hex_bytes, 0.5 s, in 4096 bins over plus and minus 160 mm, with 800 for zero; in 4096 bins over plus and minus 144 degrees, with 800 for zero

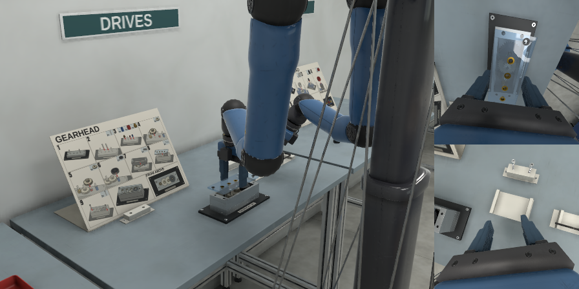R 189 582 1544, -48 87 12, 25 0 97, 60. L 46 583 1317, 0 100 -1, 73 0 -68, 67. Base. Camera 677, 0 33 94, 100 1 0

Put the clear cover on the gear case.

8008008008008008005D185D7FB88E7FE7FA7E2630800800800
